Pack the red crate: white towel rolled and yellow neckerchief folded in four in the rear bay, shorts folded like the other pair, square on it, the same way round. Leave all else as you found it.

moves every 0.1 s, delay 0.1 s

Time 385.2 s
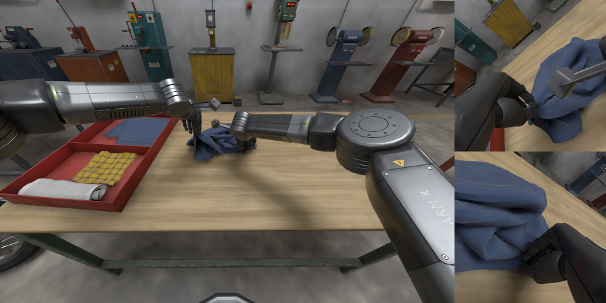C542 R517614382500600502532498595002t514538625i521555627m504555626r487555622l472555609e565544305 L471585375500600509497509400000t515456625i520442626m502450626r487453621l472451609e412526292

Rm500498499r500495500l501496500
Rt502520492i499490496m500494497r500495500
Rt505535483i498483492m501489495r500496500
Rt507544473i497478488m501486493
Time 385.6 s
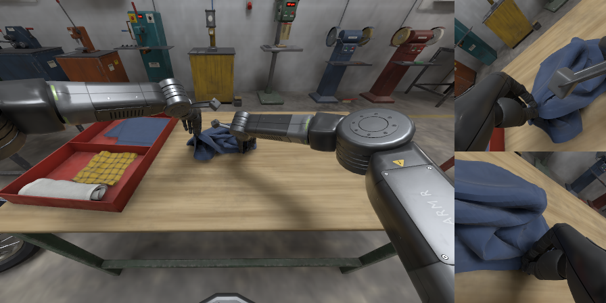C542 R517614382500600502531498595000t514541625i521548625m504554626r487549622l473550609e565544305 L471585375500600509497509400000t515456625i520442626m502450626r487453621l472451609e413526292

Rt509539475
hold
Rt508534478
hold
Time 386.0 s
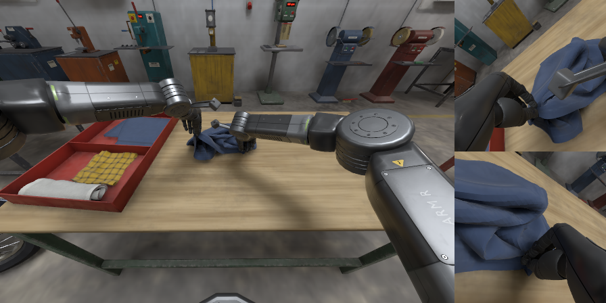C542 R517614382500600502531499595000t512550622i521547625m503552625r487547622l473549609e565544305 L471585374500600509497509400000t515456625i520442626m502450626r487453621l472451609e413526292

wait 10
R502497496
R502493494
R503489493
R502486492500499500500
R505483489501494500500
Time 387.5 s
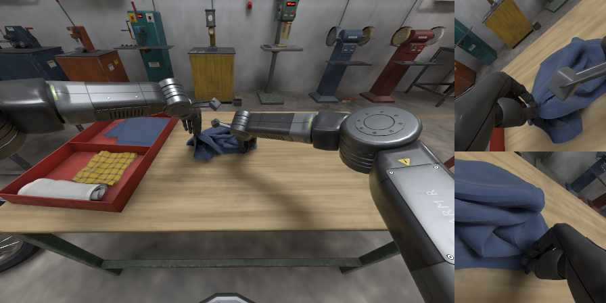C542 R517612380500600501531499595000t512550622i521547625m503552625r487547622l473549609e567542304 L471585374500600509497509400000t515456625i520442626m502450626r487453621l472451609e412526292

R508480486502489499500e522484493
R510478485503486499500e527482490
R509477484503485499500e528482488
R510477483502485500500t505514494i498492496m501494497r500504500l500504500
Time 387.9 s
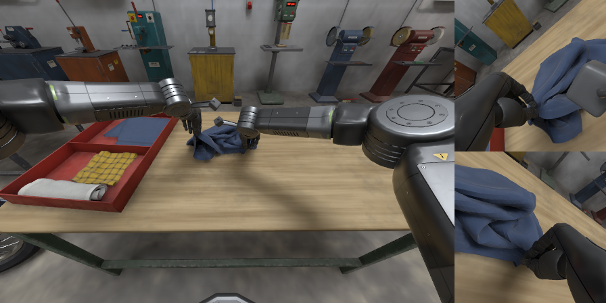C542 R519606377501600503522497598000t512550622i521547625m503552625r487547622l473549609e575536302 L471585374500600509497509400000t515456625i520442626m502450626r487453621l472451609e412526292

R510478483502485500500
R510477484502485500500t505517492i499490495m501493497
R509479485502486499500
R505486490502491499500t504512494i500493497m501494497
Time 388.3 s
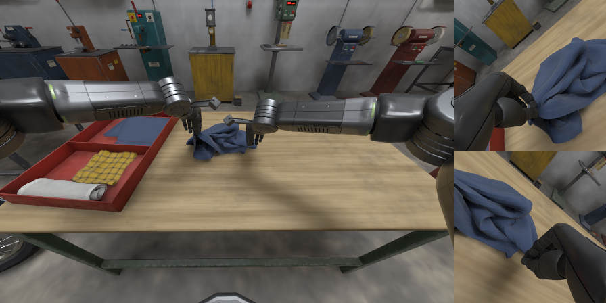C542 R523597370500600507501493600000t511549622i520548625m503553626r487550622l473553609e587530296 L471585374500600509497509400000t515456625i520442626m502450626r487453621l472451609e412526292

R502494495t502506496i499497499m501496498
Rt501501499i499500500m500498499
Rt501497501i499502501m500499500
Rt501498500
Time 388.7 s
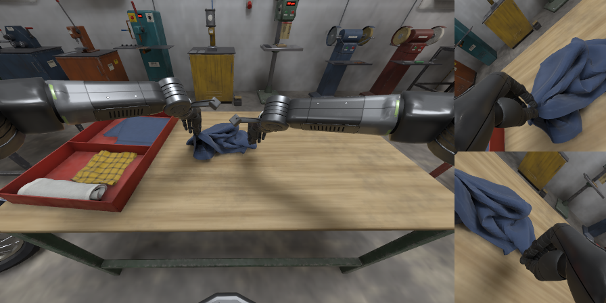C542 R525593367500600509490491599000t513548622i523548625m503553626r487551622l473553609e591529294 L471585374500600509497509400000t515456625i520442626m502450626r487453621l472451609e412526292

R504497497500498501500t501495500i500503501m500502500r500503500l499502501 L501492495
R511494492501493501500t501482502i502516503m499514501r500510501l498513502 L502481489501501500500
R517491488502489501500t501468502i502529502m499524501r500527501l498524501 L504472483502502500500e496484491
R519491486502487501500t501468501i502531501m501523500r500529500l501526499 L505470481503503500500
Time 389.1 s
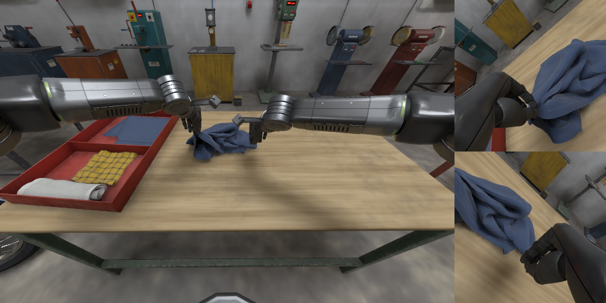C542 R527592366499600510486490599000t513541623i523553626m503558626r487555622l471558611e595529292 L472582372500600509497509400000t515456625i520442626m502450626r487453621l472451609e412524291

R520491486502487501500i499520498m501516499 L505469481503503501500
R519491486502487501500t501491500i498509498m501509499l502509498 L504471482502502501500
R517491488501488501500t501498500e522501482 L505469484503502500500
R514493490501488500500i499501499 L506468485504503500500
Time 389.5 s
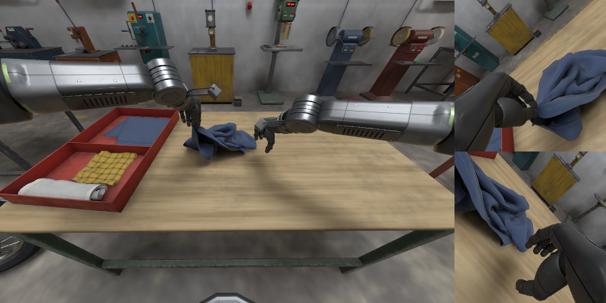C542 R534589361496599512469487594057t514510624i523583627m503582626r487583622l472583609e606530285 L473571366499599513493513401000t515456625i520442626m502450626r487453621l472451609e409518287

R511495491501488500500i499500499l500501500 L507466485505503500500e499484489
R510495491501488500500t501501500i499499499m501499499 L507466485505502501500
R510495491501487500500 L508466486506502501500
R510495490501487499500i499500500 L508466486506503500500
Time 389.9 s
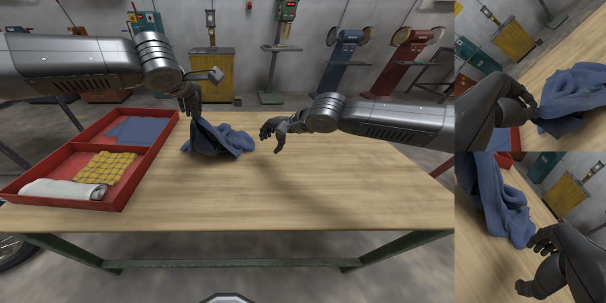C542 R540587358493599513453486587058t515510624i522583625m504584626r487584622l473586609e613531279 L476558361499598520490520402000t515456625i520442626m502450626r487453621l472451609e408512282

R507496493501490499500 L506473489505502500500
R503497496 L502485493
hold
R500499499499500500500
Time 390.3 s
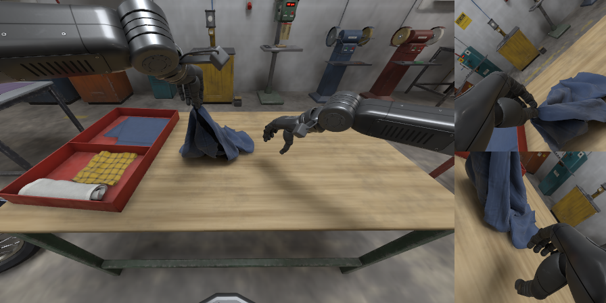C542 R542585356493599513442485580057t515511624i521583625m504583625r487584622l473586609e617534276 L479548357499597526487526404000t515455625i520442626m502450626r487453621l472451609e407508279

hold
hold
hold
hold
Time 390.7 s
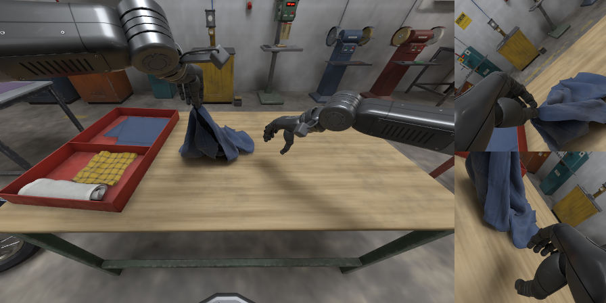C542 R543586355493599512442486580057t515511624i521583625m504583625r487584622l473586609e617534276 L479548357500597526487526404000t515455625i520442626m502450626r487453621l472451609e407508279

hold
R499499498
hold
hold
hold
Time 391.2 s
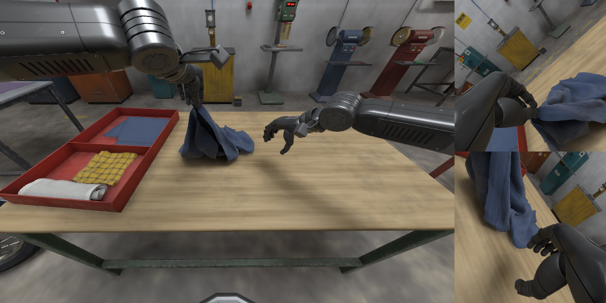C542 R543586355493599512442486580057t515511624i521583625m504583625r487584622l473586609e617534276 L479548357500597526487526404000t515455625i520442626m502450626r487453621l472451609e407508279

hold
R499495499 L500495498
R499489499e501504500 L500489498e497504505
R499482498501500500500e502504500 L499482497501500500500e496504507
R500477498e501500499 L498477498e497501507
R500475498e499496499 L499475497e500497505
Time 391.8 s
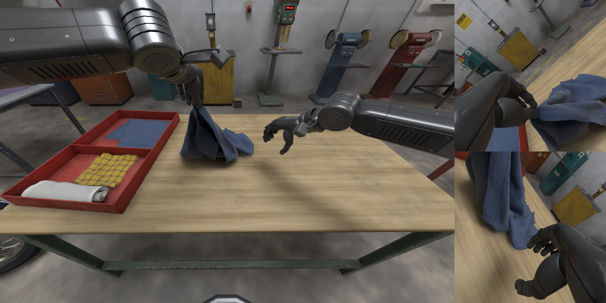C541 R543585357492599513442485580057t515511624i521583625m504583625r487584622l473586609e617538277 L479547358500596526487526404000t515455625i520442626m502450626r487453621l472451609e406513282

R500471499e497493499 L500471498e501495505
R499473499e497490499 L499472499e502492503
R499475499e496487499 L500475499e502490502
R499478499e496486499 L499478499e502488501
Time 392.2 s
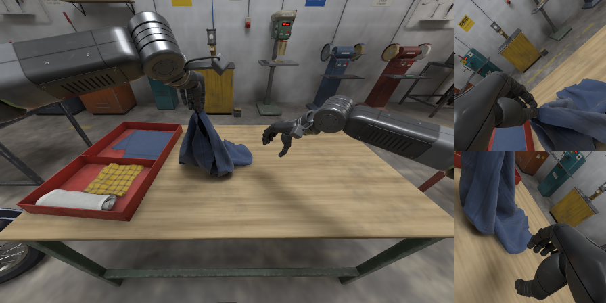C538 R543585363493599513442485580057t515511624i521583625m504583625r487584622l473586609e617545282 L479547364500596526487526404000t515455625i520442626m502450626r487453621l472451609e406521290

R499476499e496485499 L500476499e503487500
R499479499e497487499 L499478499e502488500
R499481499e497488499 L499480499e502489501
R500478500e497486499 L499477499e502487501
